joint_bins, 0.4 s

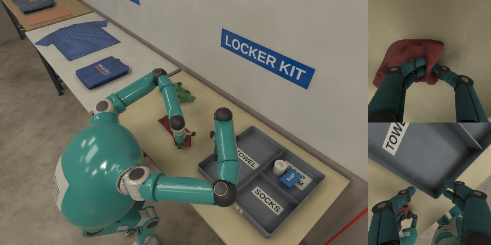R joints 122 77 -65 108 -72 102 12, 482 -213 952, 0 0 -100, -64 -77 0, 56, tips 0 -37 145, 12 36 147, -12 36 146. L joints 132 39 -89 117 -87 91 -21, 407 26 820, 17 23 -96, -57 -77 -29, 11, tips 0 14 145, 12 -15 147, -12 -14 147. Torso joints 332. Base. Camera 38 -748 1856, 31 62 -72, 88 -48 -3

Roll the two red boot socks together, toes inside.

128 128 128 128 128 128 128 113 128 128 128 128 128 128 128 128 128 127 132 131 128 132 127 128 0 128 124 128 128 133 128 128 126 129 128 128 128 128
